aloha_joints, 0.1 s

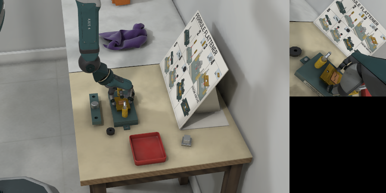R joints -5 79 103 -40 0, 535 54 45, 0 0 -100, 100 8 0, 29, tips 15 16 124, 15 77 125, 7 43 66. Torso joints 899. Base. Camera 470 -1228 1129, 9 77 -64, 99 -10 2
[-0.081, 1.381, 1.801, -0.690, -0.004, 0.30, 0.015, 0.016, 0.124, 0.015, 0.077, 0.125, 0.007, 0.043, 0.066, 0.899, 0.000, 0.000, 0.000]

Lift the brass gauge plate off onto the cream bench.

[-0.080, 1.336, 1.837, -0.681, -0.005, 0.15, 0.017, 0.038, 0.120, 0.018, 0.056, 0.121, 0.007, 0.043, 0.064, 0.899, 0.000, 0.000, 0.000]
